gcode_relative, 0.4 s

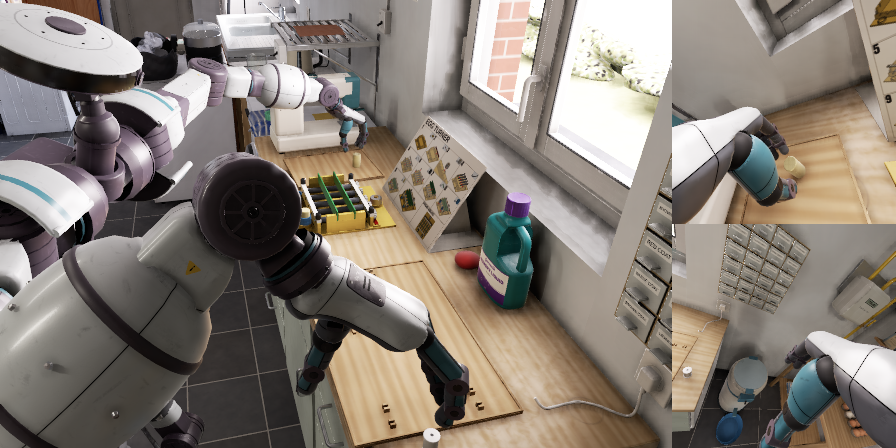R 622 -423 478, 0 0 -100, 100 0 0, 119, tips 21 -14 152, 30 130 154, 6 130 155. L 395 1072 101, 1 0 -100, -68 -74 0, 45, tips 21 -26 153, 30 -90 155, 5 -91 155. Base. Camera 644 -823 922, -14 84 -52, 99 17 1

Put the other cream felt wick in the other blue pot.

T2 G91 G1 X-0.1 Y-0.5 Z-0.1 A0.0 B-0.2 C1.1 S44.8
